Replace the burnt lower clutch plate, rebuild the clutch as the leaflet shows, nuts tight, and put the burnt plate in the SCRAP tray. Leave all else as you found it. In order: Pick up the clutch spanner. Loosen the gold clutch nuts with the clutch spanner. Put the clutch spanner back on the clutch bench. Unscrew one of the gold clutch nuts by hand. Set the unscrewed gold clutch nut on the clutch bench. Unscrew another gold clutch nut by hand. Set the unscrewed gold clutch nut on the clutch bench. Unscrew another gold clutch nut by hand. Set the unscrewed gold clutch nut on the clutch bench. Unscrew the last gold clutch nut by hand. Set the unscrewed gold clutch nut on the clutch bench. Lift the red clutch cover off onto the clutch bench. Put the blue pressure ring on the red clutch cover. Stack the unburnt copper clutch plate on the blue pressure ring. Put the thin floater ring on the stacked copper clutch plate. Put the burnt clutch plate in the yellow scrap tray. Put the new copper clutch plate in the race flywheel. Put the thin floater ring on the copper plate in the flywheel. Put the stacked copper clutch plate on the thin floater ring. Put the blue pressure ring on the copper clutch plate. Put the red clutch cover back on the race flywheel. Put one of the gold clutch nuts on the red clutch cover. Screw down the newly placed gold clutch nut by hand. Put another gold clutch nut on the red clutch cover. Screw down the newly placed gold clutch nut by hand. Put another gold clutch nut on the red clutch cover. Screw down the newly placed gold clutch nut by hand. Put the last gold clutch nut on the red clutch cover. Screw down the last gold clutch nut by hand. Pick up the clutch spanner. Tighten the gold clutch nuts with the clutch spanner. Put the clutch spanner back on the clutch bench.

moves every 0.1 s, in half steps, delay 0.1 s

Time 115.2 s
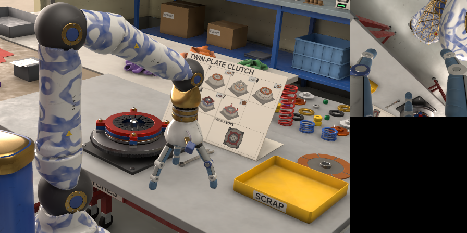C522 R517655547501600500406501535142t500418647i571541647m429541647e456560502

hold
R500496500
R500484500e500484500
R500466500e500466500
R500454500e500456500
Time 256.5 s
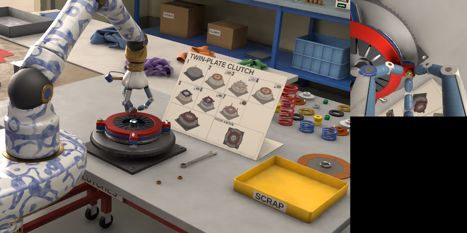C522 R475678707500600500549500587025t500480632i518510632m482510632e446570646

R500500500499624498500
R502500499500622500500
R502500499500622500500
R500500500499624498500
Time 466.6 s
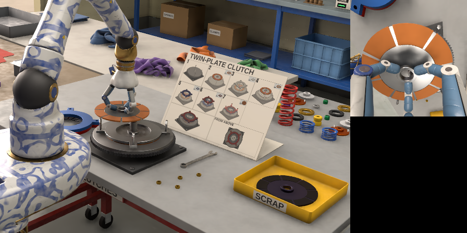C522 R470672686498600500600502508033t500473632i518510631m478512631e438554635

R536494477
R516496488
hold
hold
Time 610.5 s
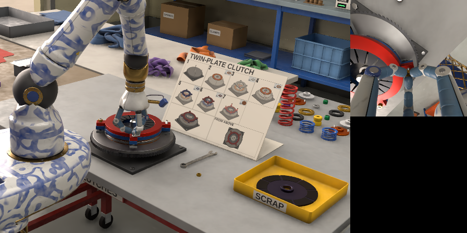C522 R480677652500600500441500419008t500487631i510506631m490505631e470553599

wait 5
R500500500
R499502498
R499504498
R499506498
hold
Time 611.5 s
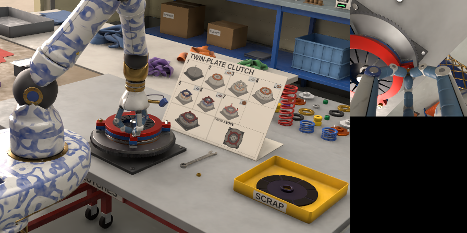C522 R480677652500600500441500419008t500487631i510505631m490505631e470553599

hold
R500506500499548498500t500505498i494497497m506496496
R500506500499598498500
R500504500499622498500
R500504500500624500500
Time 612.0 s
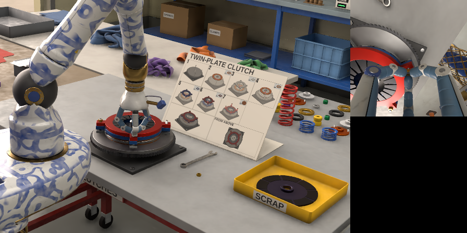C522 R480677652501600500418501443008t500487631i510505631m490505631e467552601

R500504500500622500500t500504498i495497497m505497497
R500504500500624500500
R500504497499624498500
R500504497500624500500
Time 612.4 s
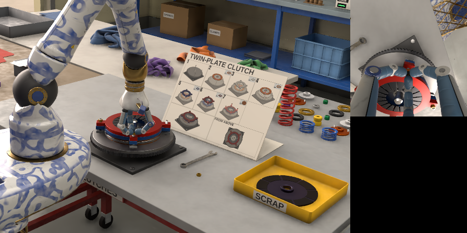C522 R480677652501600500404501528008t500487631i510506631m490505631e460549606

R500504497500624500500
R500504497498624501500
R499504498498624501500
R499504498500624500500
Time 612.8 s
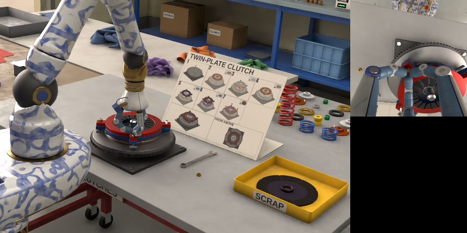C522 R480677652501600500461500592008t500488631i510506631m490506631e455548611

R497504497500622500500
R497504497500622500500
R497502497500624500500
R497502497499624498500
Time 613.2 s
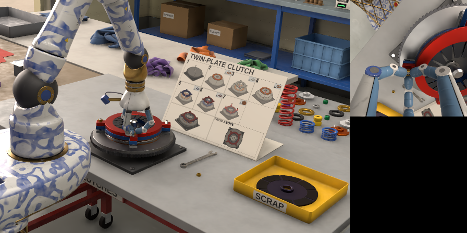C522 R480677652501600501547499588008t500488631i510506631m490506631e450547615

R497502497498624501500
R497502497500624500500m505495497
R497502497500624500500
R496502498500622500500i495496497
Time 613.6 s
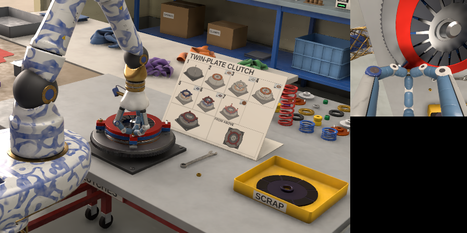C522 R480677652501600500598499519008t500488631i510506631m490506631e445547619

R496502498500622500500m505495496
R496502498499622498500
R496502498499624498500i495496496
R497502500500624500500
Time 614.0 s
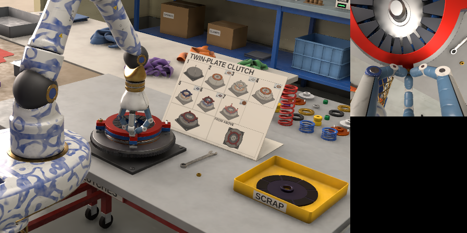C522 R480677652501600500577499436008t500488632i510506632m490506631e440548624

R497502500500624500500
R497502500500622500500t500502498i496497497m503497497
R497502500500622500500t500501499i499499499m501499499
R497502500500616500500t500499500i500501500m500501500
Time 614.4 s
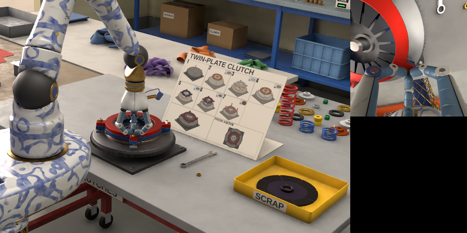C522 R480677652501600500499500400008t500488632i510506632m490505631e435550629

R497500500499574498500t500499500i501501500m499501500
R499500498499528498500t500498500i502502500m498502500
Rt500497500i503502500m497502500
Rt500494500i505503500m494503500
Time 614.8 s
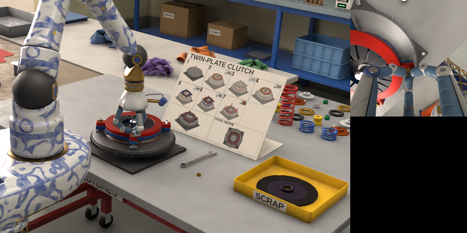C522 R479677652501600500447501415010t500486632i512506632m489506631e431551632

Rt500495501i505503501m494503501
hold
hold
hold
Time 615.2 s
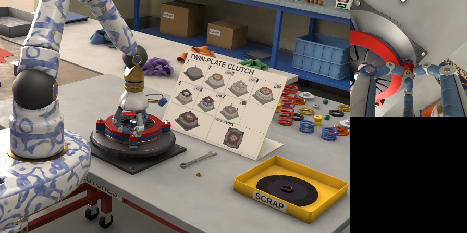C522 R479677652501600500447501415023t500480632i517510632m483510632e431551632

R501500502500452503500
R501502502500402503500
R503502500501378502500
R500500500500376500500
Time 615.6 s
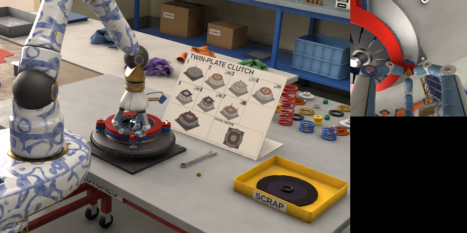C522 R480677652500600500489500401024t500480633i517510632m483510632e434551631

R500500500500376500500
R500500500501378502500
R500500500501378502500
R500500500501378502500
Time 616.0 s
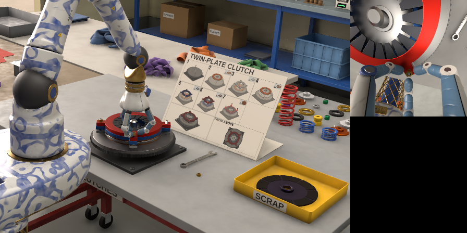C522 R480677652500600500571499430024t500480633i517510632m483510632e439549626

R500500500501378502500
R500500500501378502500
R500500500500378500500
R500500500500376500500
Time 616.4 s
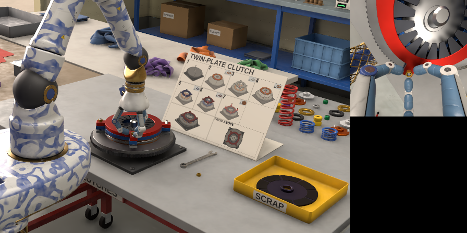C522 R480677652500600500599500512024t500480633i517510632m483510632e445548621

R500502500500376500500
R502502499501378502500
R500500500500378503500
R500500500498378501500
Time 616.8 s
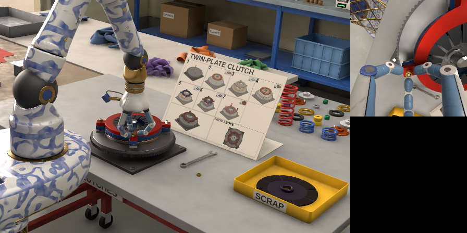C522 R480678652500600500553500585024t500480633i517510632m483510632e449548617

R500502500500378500500
R500502500501378502500
R500500500501378502500
R500500500500378500500
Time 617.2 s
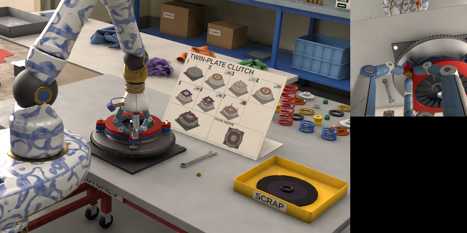C522 R480678652500600500466500594024t500480633i517510632m483510632e455548613

R499500498500376500500
R500500500500378500500
R502502499501378502500
R502502499501378502500t500503500i498499500m502499500
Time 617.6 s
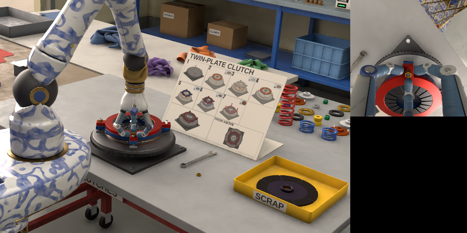C522 R480678652501600500405501533024t500480633i517510632m483510632e460549608

R500500500500378500500t500506500i496498500m504498500
R500500500500378500500
R500502500500378500500t500504500i496498500m504498500
R500502500501386502500t500501500i496497500m504498500
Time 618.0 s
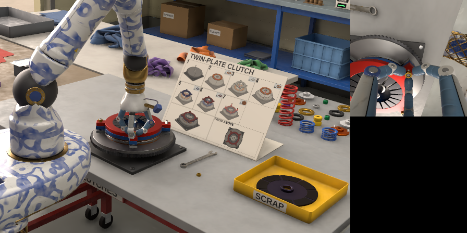C522 R480678652500600499416500446015t500485633i514508632m486508632e466552603

R499500498501426502500t500498500i496497500m504498500
Rt500498500i496497500m504498500
Rt500501499i499499499m501499499
Rt500505498i496498497m503498497
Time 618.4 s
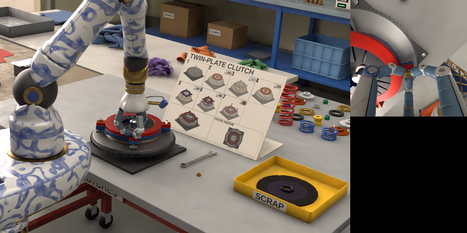C522 R480679652500600500447500415011t500484633i511506633m489506633e471554599

Rt500506497i494497494m506497495
R501500502500508500500t500505497i493496495m506496495
R500500500500550500500
R500498500500596500500i494497496
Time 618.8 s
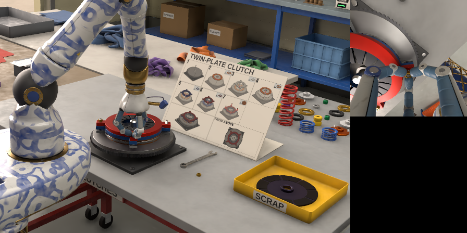C522 R480679652500600500441500419009t500487632i510506632m490506632e471554600

R498498501499618498500
R500498500499622498500m506497496
R501498502500624500500
R501498502500624500500
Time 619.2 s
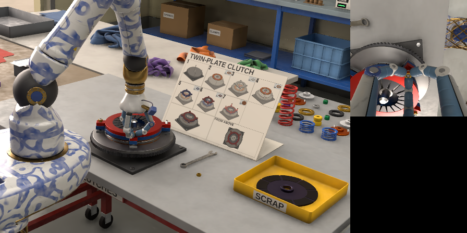C522 R480679652500600500400500490009t500487632i510506632m490506631e465551605

R500498500500622500500
R500498500499622498500
R500498500497622500500
R500498500498622501500
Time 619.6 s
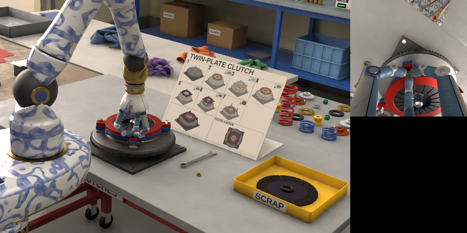C522 R480679652501600500430500572009t500487632i510506632m490507631e459549610

R500498500500622500500
R500498500499624498500
R500498500499624498500
R499498498500622500500
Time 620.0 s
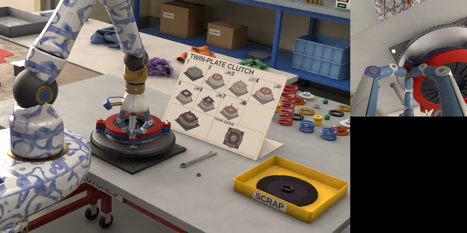C522 R480679652500600500513500599009t500487632i510506632m490507631e454549615

R499498498500622500500
R499498498500622500500
R499498498499624498500
R499498498499622498500
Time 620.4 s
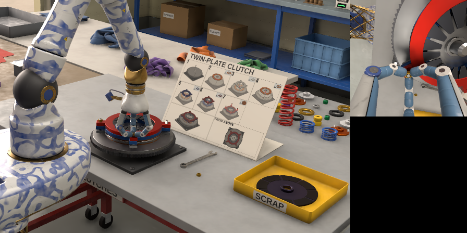C522 R480679652500600500586500552009t500487631i510506632m490507632e449548619

R499498498499622498500
R499498498500622500500
R499498498500622500500
R499498498499622498500
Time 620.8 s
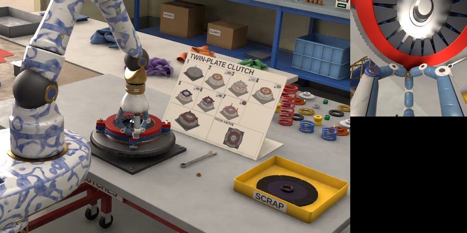C522 R480679652500600500594500465009t500487632i510506632m490507632e444549623

R497498500499622498500
R498498501499624498500
R500496500499622498500
R500496500499622498500t500503498i495498497m504497497
